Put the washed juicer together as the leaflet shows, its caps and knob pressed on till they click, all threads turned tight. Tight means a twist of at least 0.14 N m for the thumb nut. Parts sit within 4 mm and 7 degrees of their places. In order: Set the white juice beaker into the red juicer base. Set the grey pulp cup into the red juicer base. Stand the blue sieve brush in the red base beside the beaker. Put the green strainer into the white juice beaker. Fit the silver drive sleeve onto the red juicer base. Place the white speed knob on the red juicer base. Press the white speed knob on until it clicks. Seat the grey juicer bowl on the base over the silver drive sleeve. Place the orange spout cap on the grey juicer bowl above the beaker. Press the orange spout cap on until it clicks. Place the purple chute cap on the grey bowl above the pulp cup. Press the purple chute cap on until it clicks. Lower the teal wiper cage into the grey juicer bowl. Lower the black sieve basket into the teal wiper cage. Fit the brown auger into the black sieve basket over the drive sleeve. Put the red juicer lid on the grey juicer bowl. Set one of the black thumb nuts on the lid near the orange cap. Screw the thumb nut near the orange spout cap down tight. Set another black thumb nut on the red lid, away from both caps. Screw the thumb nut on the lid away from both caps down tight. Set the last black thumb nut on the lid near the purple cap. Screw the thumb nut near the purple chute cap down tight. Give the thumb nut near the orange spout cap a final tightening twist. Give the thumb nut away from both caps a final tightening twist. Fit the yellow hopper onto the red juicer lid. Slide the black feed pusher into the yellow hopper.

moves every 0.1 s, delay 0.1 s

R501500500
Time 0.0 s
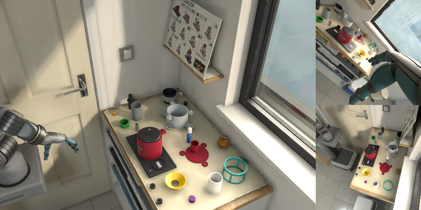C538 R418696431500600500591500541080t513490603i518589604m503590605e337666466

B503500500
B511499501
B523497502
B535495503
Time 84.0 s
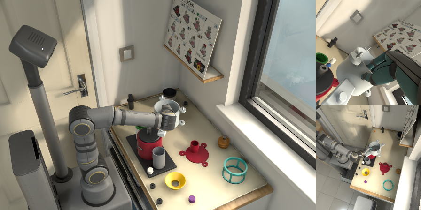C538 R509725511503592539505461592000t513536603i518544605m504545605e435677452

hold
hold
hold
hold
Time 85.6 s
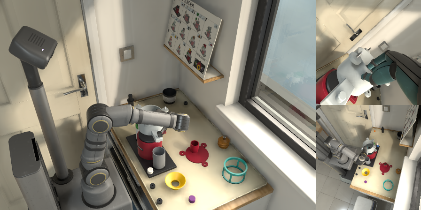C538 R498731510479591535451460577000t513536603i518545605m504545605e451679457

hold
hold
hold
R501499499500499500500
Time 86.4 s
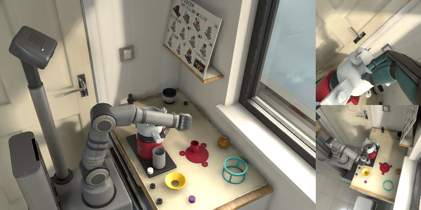C538 R498732510477591533447460574000t513536603i518545605m504545605e453680458

R501500500500498500500
hold
hold
Rt507536476m501480485
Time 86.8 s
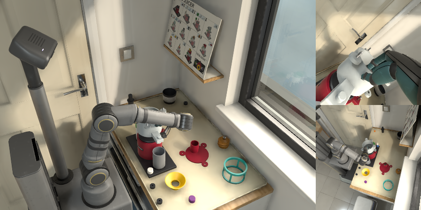C538 R498733510476592532444460573000t513536603i518545605m504545605e454680459

hold
hold
R500501500
R500504500
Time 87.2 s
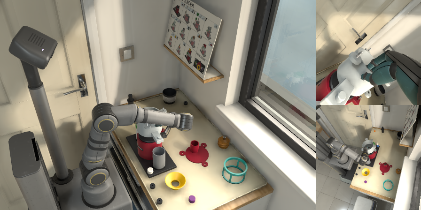C538 R498733510476592532444460573000t513536604i518544605m504545605e454680459

R500506500
R500506499
hold
hold
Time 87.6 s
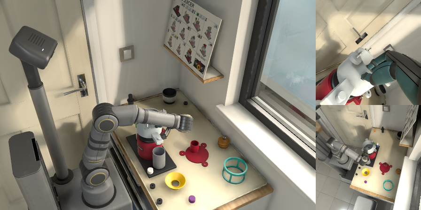C538 R498735510476592532444460573000t513536604i518544605m504545605e454680459

R501499500
R501499500
hold
R500500499
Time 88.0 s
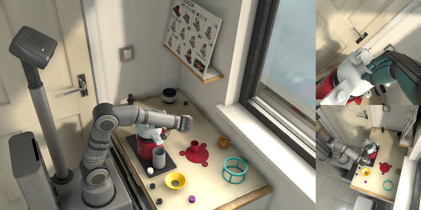C538 R498735510476592532444460573000t513536604i518544605m504545605e454680459

R500507499
R501515499501499500500
R501521499
R501520499
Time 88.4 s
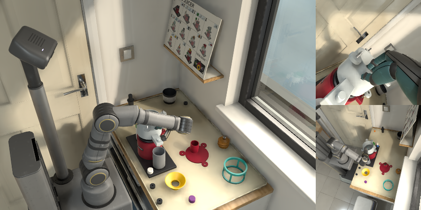C538 R498738510476592532444460572000t513536604i518544605m504545605e455680460

R501513499
hold
R501501500
hold
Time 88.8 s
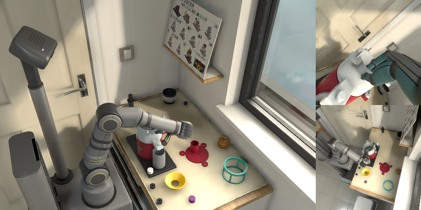C538 R498744510476591532444460572000t513536604i518544605m504545605e457681461

R500499500
R500499499500499500500t504529484i498478487m501484489
R500500499t501510496i499492497m500494497
R501501500t500499500i500501500m500501500
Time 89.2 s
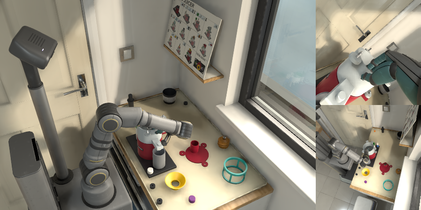C538 R498744510476592532443460572000t513535604i518545605m503545605e457681461

R501501500t500499500i500501500
Rt500499500i500502500m500502500
Rt500498499i500502499m500502499
Rt500494500i500505500m500505500
Rt500486500i500512499m500512499
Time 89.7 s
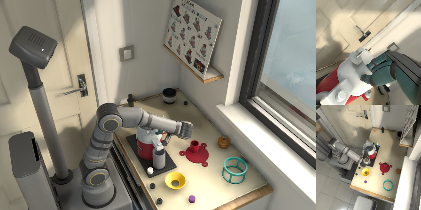C538 R498744510475592532443460572002t513533604i518548605m503548605e458681461

R500497499t500486501i500512500m500511500
R500483499t500491500i500508500
R499468502499501500500
R494463513498504499500t500499500
